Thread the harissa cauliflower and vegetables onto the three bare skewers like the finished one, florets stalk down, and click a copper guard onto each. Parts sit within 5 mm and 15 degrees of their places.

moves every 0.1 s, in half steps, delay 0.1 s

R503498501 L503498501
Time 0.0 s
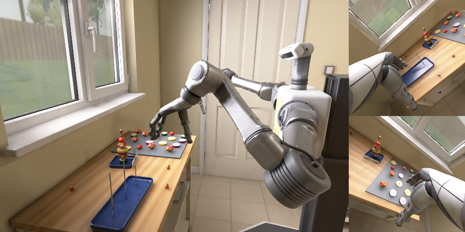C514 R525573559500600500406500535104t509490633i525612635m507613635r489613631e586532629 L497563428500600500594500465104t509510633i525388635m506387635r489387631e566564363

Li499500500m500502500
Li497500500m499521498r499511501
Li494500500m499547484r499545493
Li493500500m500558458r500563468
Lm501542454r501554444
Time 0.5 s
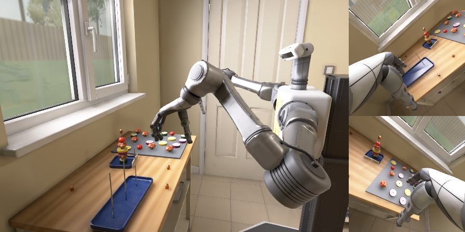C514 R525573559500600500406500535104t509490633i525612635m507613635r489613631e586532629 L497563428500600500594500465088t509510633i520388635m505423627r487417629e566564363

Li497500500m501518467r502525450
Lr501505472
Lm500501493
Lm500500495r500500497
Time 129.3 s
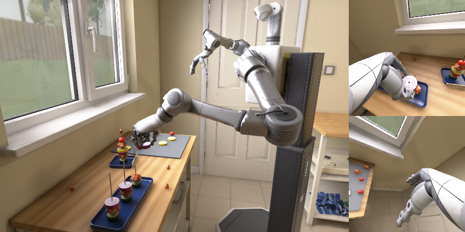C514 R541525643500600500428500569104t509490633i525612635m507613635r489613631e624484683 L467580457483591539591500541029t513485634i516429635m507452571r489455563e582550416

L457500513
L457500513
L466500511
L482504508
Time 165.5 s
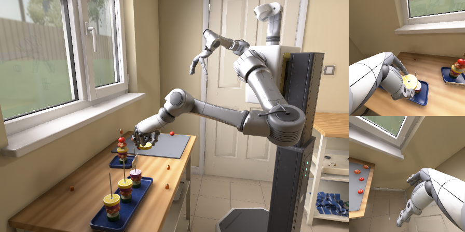C514 R541525643500600500427500569104t509490633i525612635m507613635r489613631e624484683 L469580456483591538591500541029t513482634i517424635m507451567r489454560e584550416

L480498509t501488498
L466498513t501489499
L458498519t501489499
L457500517t501489499
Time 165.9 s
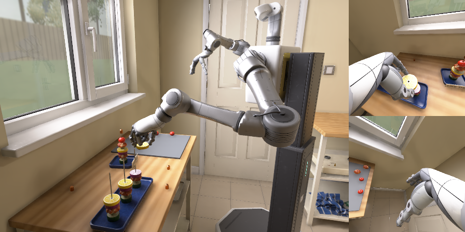C514 R541525643500600500427500569104t509490633i525612635m507613635r489613631e624484683 L465580458483591538591500541029t513482634i517424635m507451567r489454560e579551417

L465500516t501488499
L482502508t501488499
L495506502t501488498
L502512499t501489498
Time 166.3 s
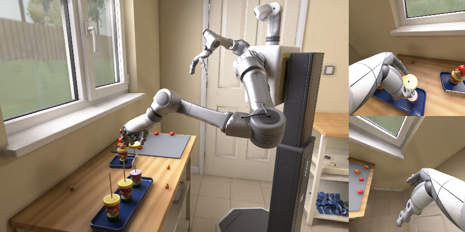C514 R540525643500600500427500569104t509490633i525612635m507613635r489613631e624484683 L457581461483591538591500541029t513482634i517424635m507451567r489454560e571552418

L504520500t501489498
L503536501
L503554501
L502578499
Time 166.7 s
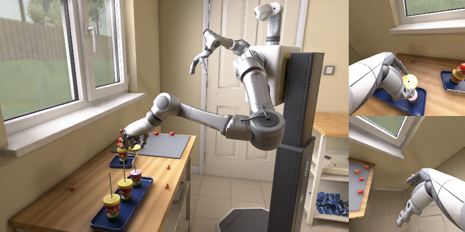C514 R541525643500600500427500569104t509490633i525612635m507613635r489613631e624484683 L457586461483591538591500541029t513482634i517424635m507451567r489454560e572555420

L504590500
L504578500
L504556500e506526517
L503534501
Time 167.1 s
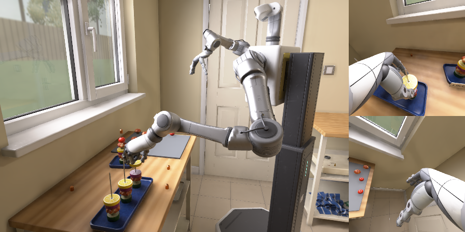C514 R540525643500600500427500569104t509490633i525612635m507613635r489613631e624484683 L457603461483591538591500541029t513482634i517424635m507451567r489454560e575564425

L502522499
L502514499
L502508499
L503502501
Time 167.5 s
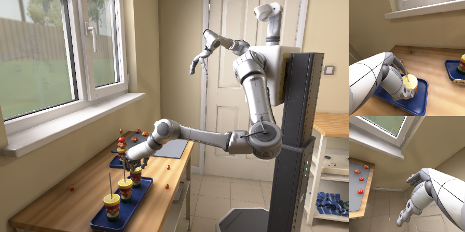C514 R541525643500600500428500569104t509490633i525612635m507613635r489613631e624484683 L457609461483591538591500541029t513482634i517424635m507451567r489454560e575566427

hold
hold
hold
L502500499t500494499i500505499
Lt500499500i500501500
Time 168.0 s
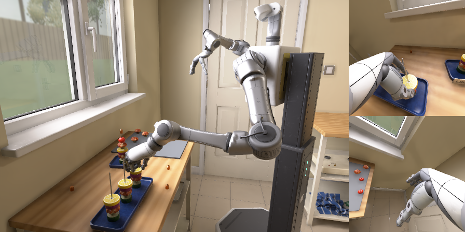C514 R541525643500600500427500569104t509490633i525612635m507613635r489613631e624484683 L457609461483591538591500541029t513482634i517424635m507451567r489454560e575567427

L504498498t500501500i500499500
L504492500
L503480501t500501500i500499500
L503464501t500501500
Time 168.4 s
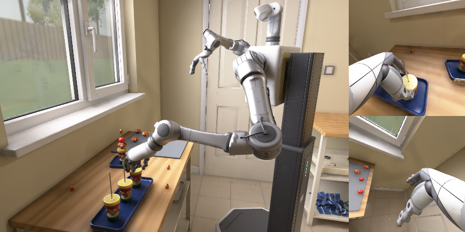C514 R540525643500600500427500569104t509490633i525612635m507613635r489613631e624484683 L457609461483591538591500541032t513484634i517422635m507451567r489454560e575567427

L502438499t499504500i500495500m500500501r500500501
L503414501t499508500i500488500m500501506r500502505
L501394506i500488500r500501506
L502394519t500503500m500500506r500501506
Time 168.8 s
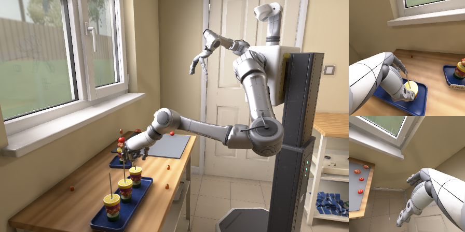C514 R540525643500600500427500569104t509490633i525612635m507613635r489613631e624484683 L457596461482591538591500541041t512490634i517413636m507452571r489455563e574562424

L499426555500502500500t500499500m500500506r500501506e459472488
L495468592500506500500m500501506r500501505
L493500613502508499500
L493514617502506499500t500499500
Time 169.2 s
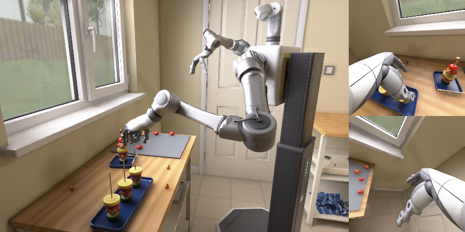C514 R541525643500600500428500569104t509490633i525612635m507613635r489613631e624484683 L457584474483591539592500539044t512491634i517408635m507453579r489456570e567556421

L495520616500506500500m500500501
L495522616500506500500
L497522615500506500500
L495522616502506499500
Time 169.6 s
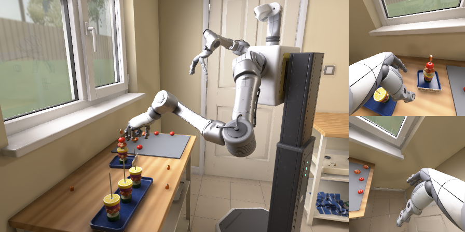C514 R540525643500600500427500569104t509490633i525612635m507613635r489613631e624484683 L455588498485591539593500536043t512490634i517408635m507453580r489456571e555565430

L495522616502508499500
L494522614500508500500e441534568
L494522614501506502500e442534572
L494522614501506502500
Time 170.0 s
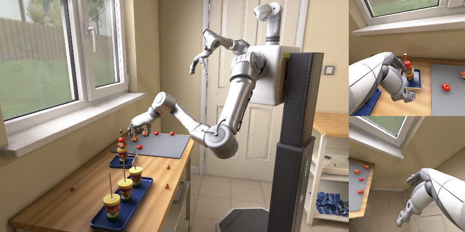C514 R540525643500600500428500569104t509490633i525612635m507613635r489613631e624484683 L454593522487591540595500531043t512490634i517408635m507453580r489456571e543574444

L495524616500506500500
L495520616500506500500
L496522614502506499500
L496522614503508501500
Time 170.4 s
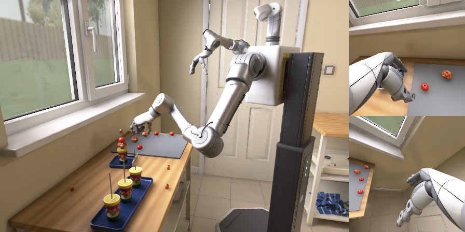C514 R540525643500600500428500569104t509490633i525612635m507613635r489613631e624484683 L453598546489591540596500528043t512490634i517408635m507453580r489456571e532581461

L496522614501508502500e464516591
L495520616500506500500e465512593
L494520614500506500500e468510595
L494522614502506499500e474510597
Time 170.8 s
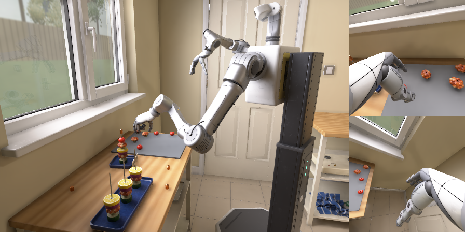C514 R541525643500600500428500569104t509490633i525612635m507613635r489613631e624484683 L451604569491591541597500523043t512490634i517408635m507453580r489456571e526585479

L494522614503506501500e477506596
L496522614501506502500e480500597
L497520605501506502500
L497518596
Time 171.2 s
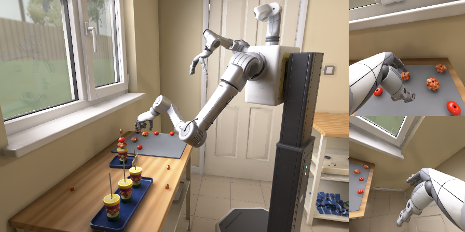C514 R541525643500600500428500569104t509490633i525612635m507613635r489613631e624484683 L450609593492591541598500519043t512490634i517408635m507453580r489456571e521586499

L498512569502504499500
L500506544
L499502518
L502500504501500502500
